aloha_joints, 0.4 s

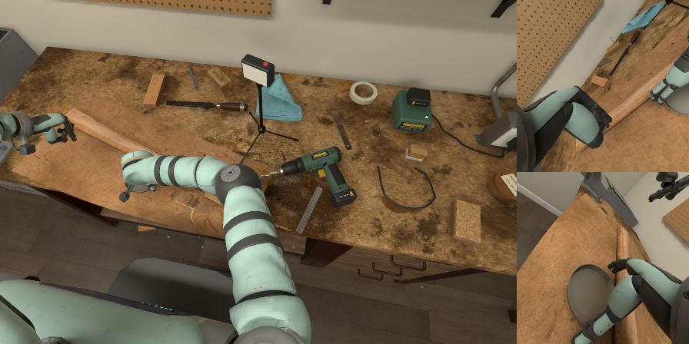R joints 82 -4 -89 66 65 -47 56, 391 251 17, 2 3 -100, 50 86 3, 81, tips 13 -25 95, 18 104 95, 3 104 96. L joints 38 107 -49 121 89 -41 41, 413 400 163, 0 0 -100, -98 18 0, 0, tips 18 -37 67, 14 -40 105, 5 -37 63. Torso joints 335. Base. Camera 119 -211 750, 44 12 -89, 20 -98 -4
[0.658, 1.867, -0.863, 2.113, 1.555, -0.712, 0.718, 0.00, 0.018, -0.037, 0.067, 0.014, -0.040, 0.105, 0.005, -0.037, 0.063, 1.428, -0.072, -1.561, 1.145, 1.134, -0.820, 0.973, 1.00, 0.013, -0.025, 0.095, 0.018, 0.104, 0.095, 0.003, 0.104, 0.096, 0.335, 0.000, 0.000, 0.000]

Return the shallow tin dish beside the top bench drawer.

[0.658, 1.867, -0.863, 2.113, 1.554, -0.712, 0.718, 0.00, 0.018, -0.037, 0.067, 0.014, -0.040, 0.105, 0.005, -0.037, 0.063, 1.408, -0.098, -1.574, 1.095, 1.141, -0.804, 0.940, 1.00, 0.012, -0.025, 0.094, 0.017, 0.103, 0.095, 0.003, 0.104, 0.096, 0.335, 0.000, 0.000, 0.000]
